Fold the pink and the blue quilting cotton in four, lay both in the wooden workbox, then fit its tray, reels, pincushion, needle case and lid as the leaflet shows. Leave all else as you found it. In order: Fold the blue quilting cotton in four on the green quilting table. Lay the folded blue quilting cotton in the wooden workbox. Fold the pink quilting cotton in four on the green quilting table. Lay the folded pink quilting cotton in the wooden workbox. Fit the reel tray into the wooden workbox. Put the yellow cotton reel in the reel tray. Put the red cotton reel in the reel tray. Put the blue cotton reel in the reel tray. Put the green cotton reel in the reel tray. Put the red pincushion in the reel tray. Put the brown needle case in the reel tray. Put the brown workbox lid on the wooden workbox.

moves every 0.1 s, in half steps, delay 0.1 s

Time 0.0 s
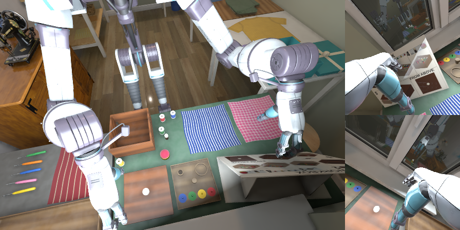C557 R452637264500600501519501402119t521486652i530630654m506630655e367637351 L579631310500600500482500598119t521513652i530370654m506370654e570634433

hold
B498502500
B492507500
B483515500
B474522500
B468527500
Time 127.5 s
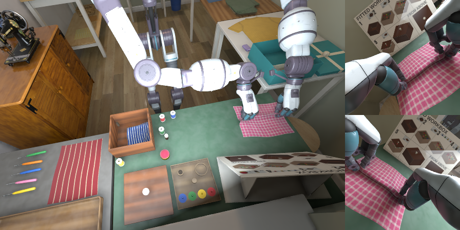C557 R586684364500600500515500401000t522549652i530566654m509556579e466618382 L630683366500600500503500600000t523452652i527433654m508445579e635572491

R500508500
Rt503520492 Lt502478492
Ri496483492
R500504500 L500498500t502477491
R500486500 L500486500i504522490
R499464499i500481491 L500470497
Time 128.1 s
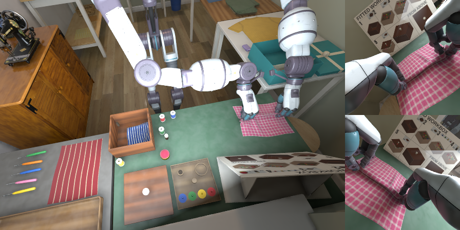C557 R586684364500600500515500401000t517552650i529565653m509556579e467618382 L630683366500600500503500600000t522452652i525433654m508444579e635572491

R500440497 L499452496
R500432497e501476479 L497440497
R503424497e506472477 L497428497
R503426497e507474479 L499430496500500500500
R501456499 L499456496
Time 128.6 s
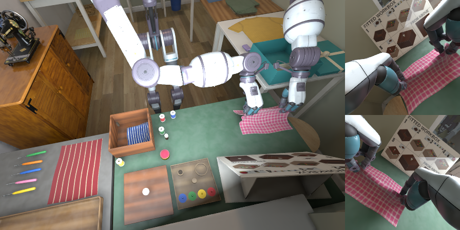C557 R586669363500600500515500401000t516552650i527565653m509556579e466614378 L629670365500600500503500600000t523452652i526433654m508444579e637561492

L499486499
hold
R501500499
hold
hold
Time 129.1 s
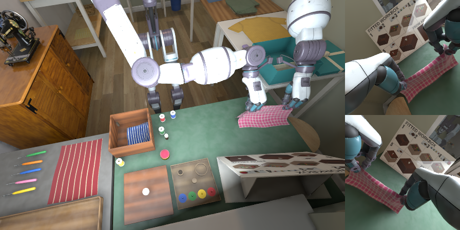C557 R587664363500600500515500401000t516552650i527565653m509556579e467612376 L629664365500600500503500600000t523452652i526433654m508444579e638557492

L499500501
hold
hold
R500496497 L500496497
R501470479e503460469 L500470480
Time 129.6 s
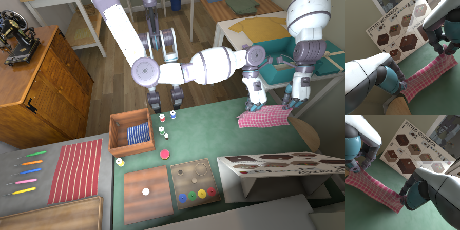C557 R586664363500600500515500401000t516552650i527565653m509556579e467612376 L629664365500600500503500600000t523452652i526433654m508444579e638556492

R499442459e500440452 L497444460
R482434445e482432442 L480436449500498500500
R456452445e456444439 L456452448
R431470448500498500500e431466442 L432472452500498500500
R415488455501496501500e412492455 L415492460500496500500
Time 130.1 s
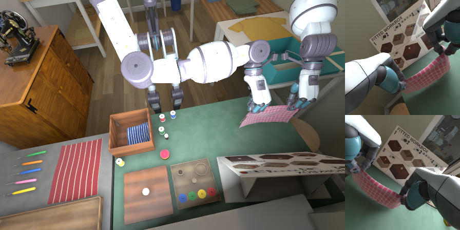C557 R583652353500600499515499401000t516552650i527565653m509556579e463599365 L625652355500600500502500600000t523452652i526433654m508444579e638561489

R408500459501496501500e405502465 L408500465500496500500
R410498458500496500500e402498470 L410496463499496499500
R408500459500496500500e401498475 L408500465500496500500
R408500459503496500500e402496476 L407502466500496500500
R408500459501496501500e404494480 L407502466500496500500
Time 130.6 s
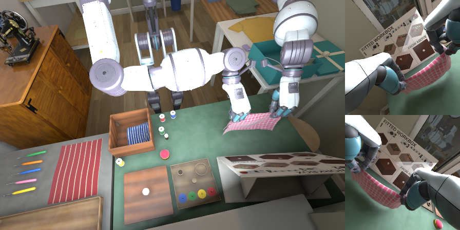C557 R557651340500600499519499402000t516552650i527565653m509556579e438598355 L599651345499600500498500600000t523452652i526433654m508444579e633580481

R410500458501496501500e404498489 L408500465500496500500
R410500458e404506500 L407500463500496500500
R408500459501496501500e402502501 L408502465501496499500
R408500459500496500500e404492500 L408502465501496499500
R412504463499496499500e407490503 L411506470499496499500
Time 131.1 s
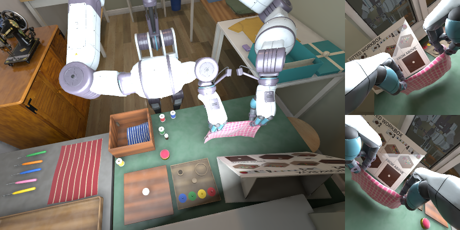C557 R533651329500600500523500403000t516552650i527565653m509556579e413598353 L575651335500600500495500600000t523452652i526433654m508444579e624599468

R432522489493498499500e425506513 L431522493490498499500
R455542523486498497500e448524521 L453540524483498497500
R476550552479500496500e467538527 L476550552477498497500
R486546565475500494500e480542528 L489548568473500499500
R490542575475500494500e489544531 L491542574473502499500
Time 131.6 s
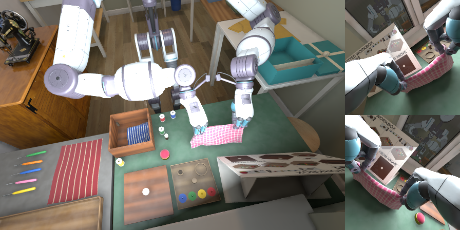C557 R519659332503599488524488404000t516552650i527565653m509556579e395601357 L561659339501599488492512599000t523452652i526433654m508444579e617610469

R487542578475500494500e493546533 L489540576475502497500
R489540574475500494500e497546534 L489540574475500497500
R487546569477500494500e501548535 L489548571476500499500
R491550565477502494500e503546537 L489550565476500499500
R491554559476502496500e507546538 L490554561475500497500t502478491
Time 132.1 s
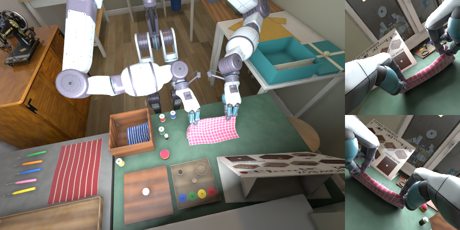C557 R516669350509594467523466409000t516552650i527565653m509556579e392613365 L558669357502594466493535594000t523451652i526433654m508444578e614612497

R491556554476500496500e510542535 L493558555475500497500
R493556547479500496500e510540533 L494558548479500499500
R496534527487500496500 L497538528487500499500
R500514508 L500516511
hold
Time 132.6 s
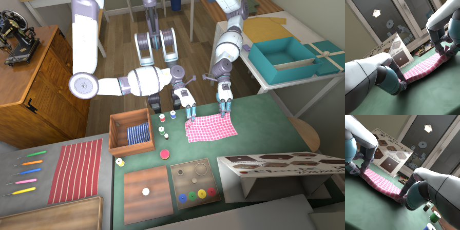C557 R514680361512587452521450416000t516552650i527565653m509556579e394623373 L557680367503587450493550586000t523451652i526433654m508444578e596622521

hold
hold
hold
hold
Rt507513495i500487494m500499502 Lt501484494i501516493m500501502
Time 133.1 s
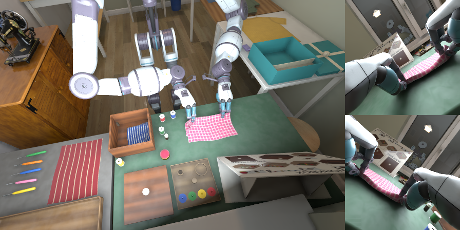C557 R515680360512587452521450416000t516552650i527565653m509556579e394623374 L557681367504587450493550586000t523451652i526433654m508444578e595622522

Rt506499500i498501499m500499507 Lt500498498i499502498m500502508
Rt506486502i497513501m500499512 Lt499511501i497489501m500501508
Rt506484503i497516502m500500511 Lt500514501i498487501
Rt504485502i498514502 Lt499514502i498486502m500500503
Rt501494501i499506501 Lt500506501i499494501m500500503
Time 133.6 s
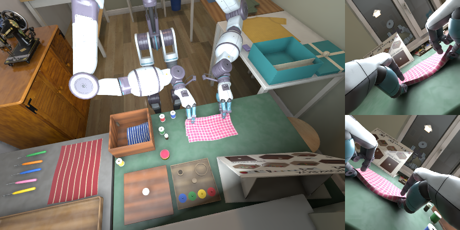C557 R515680360512587452521450416008t521538653i523578655m509554591e394623374 L557681367504587450493550586008t522462653i523422655m509445587e595622522

Rt500499500i500501500 Li500499500
Lm500500503
Lm500500503
hold
Lm500500502
hold
R499500501t500498500i500501500 L499500501t500503500i500499500
R496496521t500497500i500503500 L496496521t500505500i500497500
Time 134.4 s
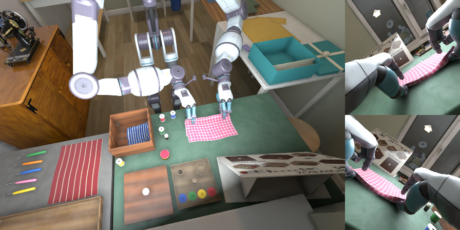C557 R515680360512587452521450416012t522535653i523581655m509555593e394623374 L557681367504587450493550586011t521464653i523419655m509446593e595622522

R491490548t500498500i500501500e501512510 L493490547t500504500i500499500
R491474551506496503500t500496500i499504500e496500501 L491474548506504500500t500505500i499497500
R496456533513490504500t500499500i499501500e486482486 L494456531514510500500t500501500i499499500
R503448503520484508500t500496500i499504500e477460469 L500444500523516500500t500503500i499496500e616408435
R508452483527480510500t500494500i499506500e476446459 L500448477528522500500t500505500i499493500e615408408
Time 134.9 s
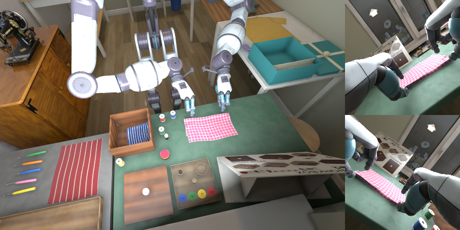C557 R513674370513590458526456414018t521531653i523585655m509555593e393622374 L555674376502590456498544590018t521469653i523416655m509446593e602613525

R513460479524474510500t500493500i499507500e475440455 L500458463525528497500t500506500i499492500e603410391
R510476484517468511500t500500501i500501500e473440459 L497476463520534494500t500499500i500500499e583420394
R508492492514464511500t500499500i500501500e475444463 L496490462517536494500t500501500i500500499e557444407
R510494490513464510500t500499500i500501500e479440465 L497494458517536494500t500502500i500499500e537466415
R514496489513464510500e484440465 L497498455516534496500t500503500e524480419
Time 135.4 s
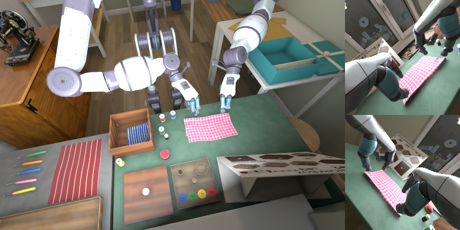C557 R516667366511596476552474419025t521527653i522590655m509555593e387608363 L554667368497596474525526593024t521473653i522411654m509446593e624594501

R517498486513464510500t500499500i500500499e490440465 L497500452516534496500e516490422
R517500486513464510500i500500499e496438465 L496500451516536496500e506506426
R516500487514464511500i499500500 L494498452514536494500e499514425
R517500489514464511500i500501501 L492498455514536494500e496512422
R517502489514466508500 L490500456514536494500t500499500
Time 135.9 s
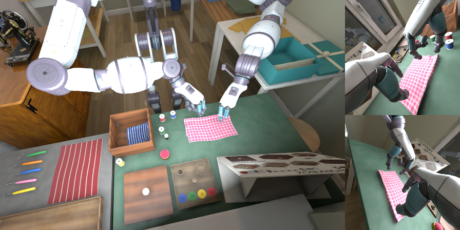C557 R520668364506599489578488439027t521525653i522591654m509555593e386593354 L553668357497599488554512583027t521475653i522409655m509446593e627594482

R518502490514466508500i500499500 L489502458516536496500
R517506492514464511500 L483506463517534494500
R523506492508462508500 L482506470511536494500
R527508493506462503500e541440473 L479508479504538499500
R527510499503462500500e545444475 L479510487501538501500
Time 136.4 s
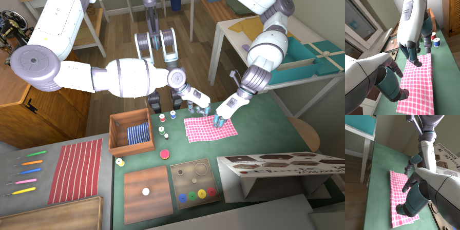C557 R525669363500600499594500467027t521525653i522591655m509555593e393577346 L549669348500600500579500561027t521474653i522409655m509446593e624598462

R528510500503462500500 L476512490500538500500
R528516503503462500500 L475514492501538499500
R531516500500462500500 L472514492501538499500
R531516503500462500500 L472516494500538500500
R530514504503462500500 L472516494500536500500
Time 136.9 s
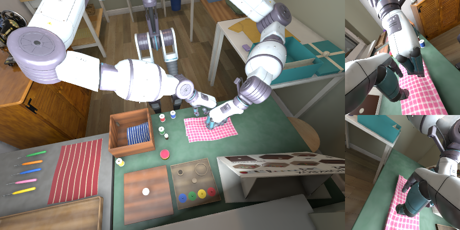C557 R532673364500600499600500501027t521525653i522591655m509555593e407562340 L542673346500600499595500530027t521474653i522409655m509446593e618604451

R520508500503474500500e578434493 L480510497501524501500
R510504496500490500500e533472499 L493504499503510500500
L499500501501502499500
R497498500 L497498500
hold
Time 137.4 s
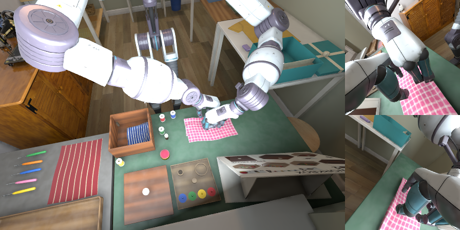C557 R536675364500600500599500516027t521525653i522591655m509555593e422550338 L539675345500600500599500516027t521474653i522409655m509446593e615606444

hold
hold
L503502500
hold
L500500500
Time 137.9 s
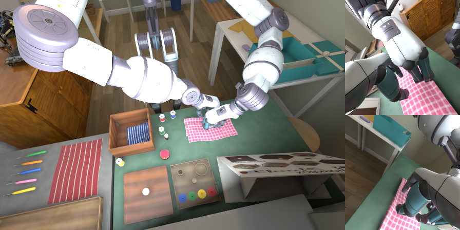C557 R536674364500600500599500516027t521525653i522591655m509555593e422550338 L539675345500600500599500516027t521474653i522409655m509446593e615606445

hold
hold
R504520496e497526503 L503520494
R507536490e493552507 L506536492
R506542492e487562507 L504542493
R503532492e482556507 L504532493
